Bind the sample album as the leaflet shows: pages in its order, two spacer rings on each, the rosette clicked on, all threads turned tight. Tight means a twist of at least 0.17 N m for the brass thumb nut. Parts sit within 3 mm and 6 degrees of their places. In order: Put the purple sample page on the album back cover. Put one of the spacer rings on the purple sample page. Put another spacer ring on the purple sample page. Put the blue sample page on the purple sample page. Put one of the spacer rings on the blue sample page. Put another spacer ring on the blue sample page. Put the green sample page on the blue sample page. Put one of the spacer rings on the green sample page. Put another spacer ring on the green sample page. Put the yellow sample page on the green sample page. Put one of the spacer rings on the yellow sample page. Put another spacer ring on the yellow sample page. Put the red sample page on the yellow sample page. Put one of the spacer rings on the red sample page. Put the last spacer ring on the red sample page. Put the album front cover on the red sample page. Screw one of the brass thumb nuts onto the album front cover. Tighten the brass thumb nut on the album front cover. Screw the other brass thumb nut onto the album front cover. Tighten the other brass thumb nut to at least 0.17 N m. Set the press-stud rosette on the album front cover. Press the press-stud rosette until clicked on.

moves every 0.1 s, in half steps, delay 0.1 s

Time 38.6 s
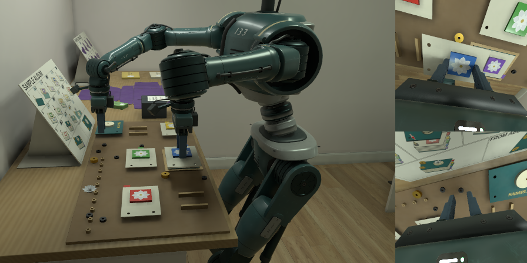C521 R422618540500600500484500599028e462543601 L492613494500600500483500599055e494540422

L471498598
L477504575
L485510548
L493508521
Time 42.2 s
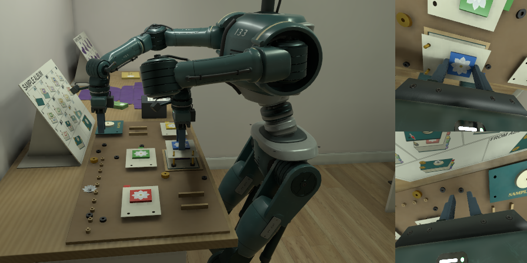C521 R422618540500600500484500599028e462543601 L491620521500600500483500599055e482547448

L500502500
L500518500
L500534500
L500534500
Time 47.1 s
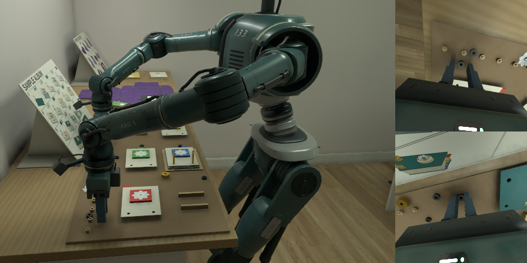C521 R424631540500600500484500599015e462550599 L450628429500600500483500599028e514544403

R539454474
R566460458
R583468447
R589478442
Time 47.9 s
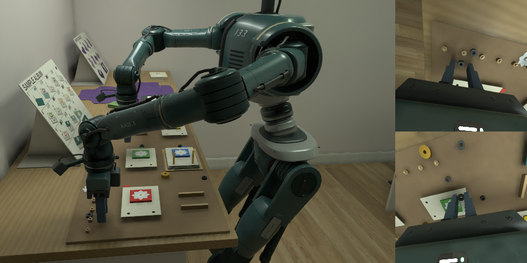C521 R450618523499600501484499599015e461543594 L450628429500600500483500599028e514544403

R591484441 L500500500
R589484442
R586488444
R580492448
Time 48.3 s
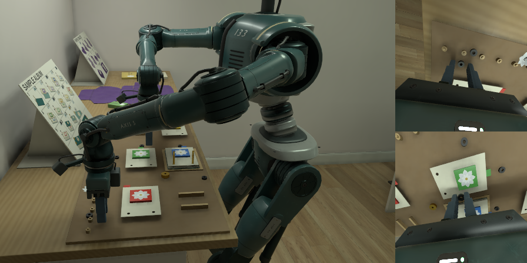C521 R470615511499600501484499599015e460542583 L450628429500600500483500599028e514544403

R563498461
R541504474
R519504488
hold
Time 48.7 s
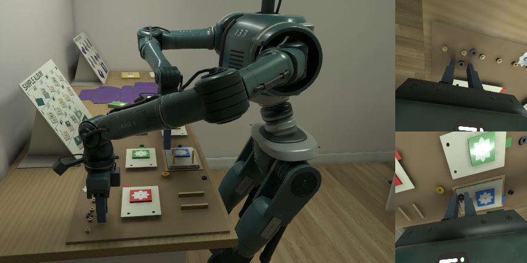C521 R483614502499600501484499599015e460543572 L450628429500600500483500599028e514544403

R500500500498500499500
hold
hold
hold
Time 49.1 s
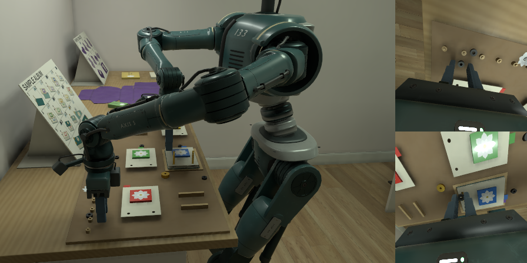C521 R484615502500600500484500599015e460543572 L450628429500600500483500599028e514544403

hold
R510504501
R520508503
R520508503
R512506502
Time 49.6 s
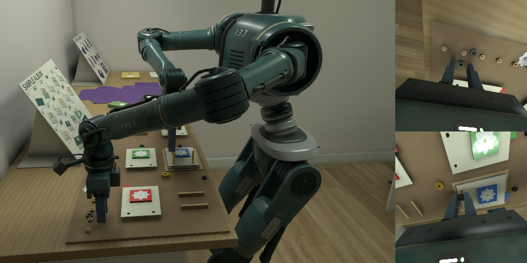C521 R487616502500600500484500599015e460544571 L450628429500600500483500599028e514544403

R506504502
R504506501
R502508501
R500508500
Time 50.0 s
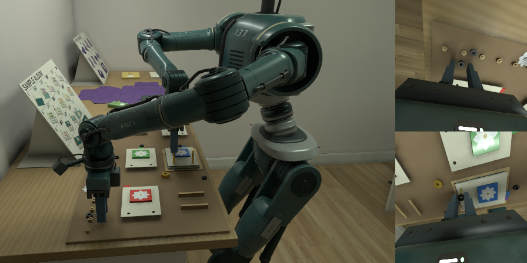C521 R488617502500600500484500599015e460544571 L450628429500600500483500599028e514544403

hold
hold
hold
R500514500 L500506500
R500530500 L500512500
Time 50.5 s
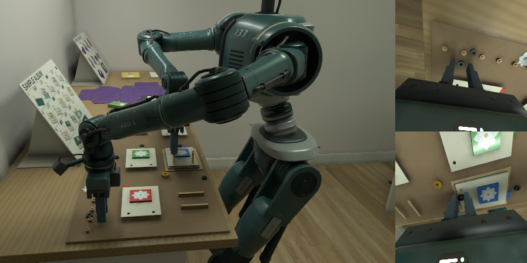C521 R488618502500600500484500599015e460545571 L450628429500600500483500599028e514544403

R500542500 L500512500
R500542500 L500510500
R500532500
R500518500500500500513 L500502500500500500483
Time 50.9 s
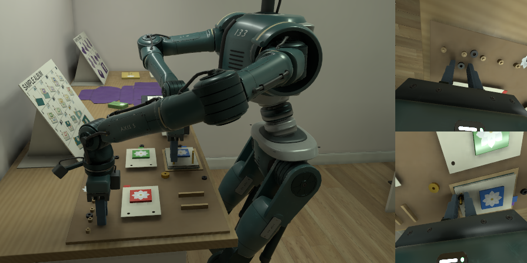C521 R488625502500600500484500599015e461549570 L449630429500600500483500599028e513545404

R500508500
hold
hold
hold
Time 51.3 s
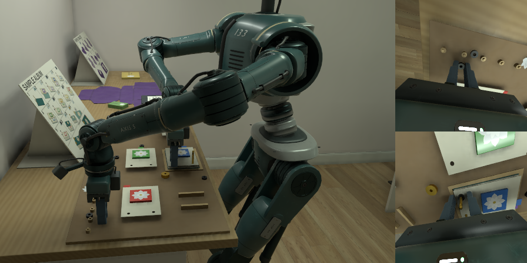C521 R488628502500600500484500599028e461551570 L449631429500600500483500599015e513545404

hold
R500472500 L504480506500500500496
R498446499500500500540 L511460517
R492432504500500500540 L529454544
R481436512500500500540 L546462572e509474493
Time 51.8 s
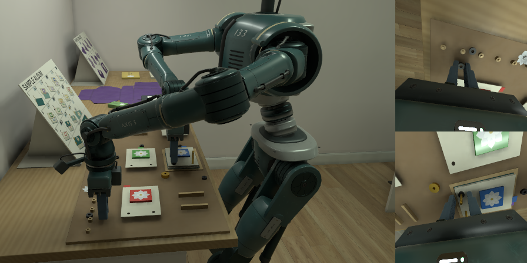C521 R488620502500600500484500599034e460546571 L451625432499600500483500599014e515543402

R451452529 L556472588
R424474545 L560480594
R408494554 L561486596
R406506555 L561488596
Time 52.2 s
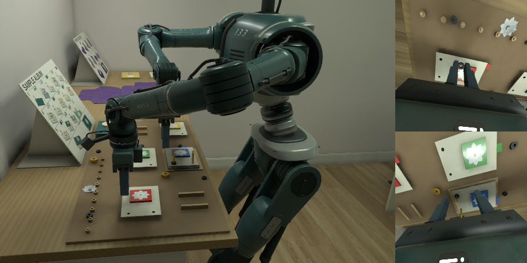C521 R476612509500600500484500599069e459541584 L463620450499600499483500599014e515540403

R408512556 L562488594
R413512552 L562488594e463496527
R435508540 L559486596503502499500
R456506527 L560486594
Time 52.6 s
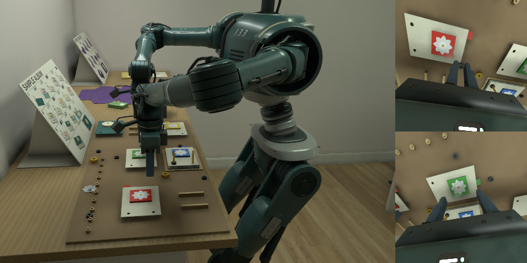C521 R459614519500600500484500599069e460541593 L474617468499600499483500599014e510539406

R478502513 L562488594501500498500
L562488594
L558490593
L556492588e443506575
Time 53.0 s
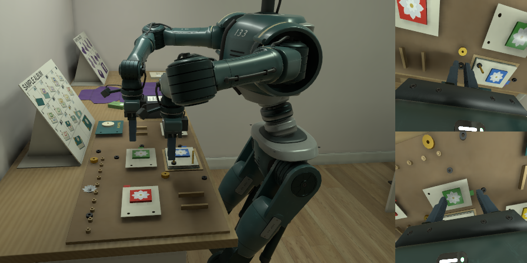C521 R453614523500600500484500599069e461541596 L487615488499600500484500599014e499541417

L542500566
L529506542
L512506519
hold
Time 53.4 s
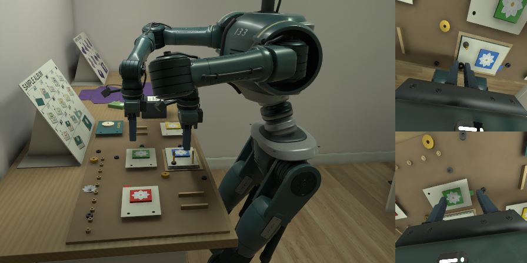C521 R453614523500600500484500599069e461541596 L496614503499600500484500599014e489543430

L500500500
hold
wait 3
L510502501
L520506503
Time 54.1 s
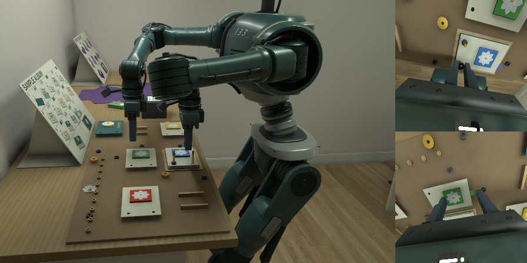C521 R453614523500600500484500599069e461541596 L497614503500600500484500599014e489543431

L522506504
L515506501
L508506501
L503506499
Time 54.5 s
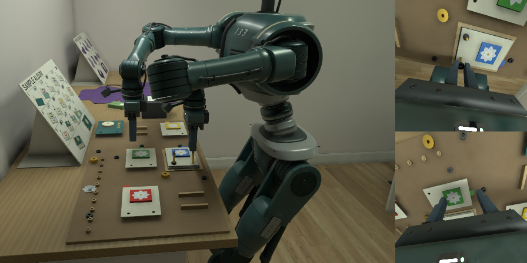C521 R453614523500600500484500599069e461541596 L501616504499600500484500599014e488545432

L500506500
L500508500
hold
hold
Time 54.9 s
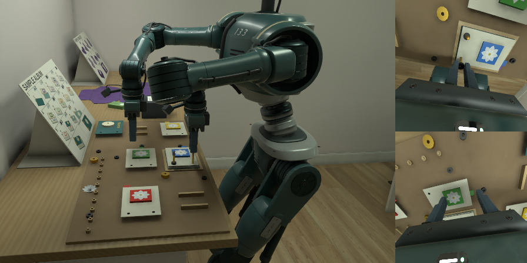C521 R453614523500600500484500599069e461541596 L501617504499600500484500599014e488546432

hold
L500514500
L500530500
L500540500
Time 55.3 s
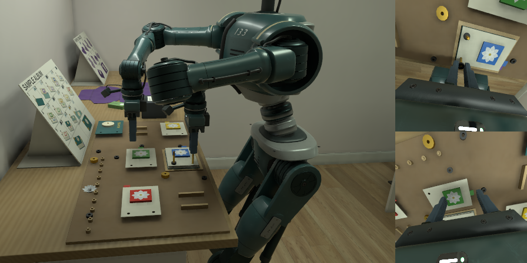C521 R453614523500600500484500599069e461541596 L501618504499600500484500599014e488546432

L500544500
L500532500
L500518500500500500514
hold
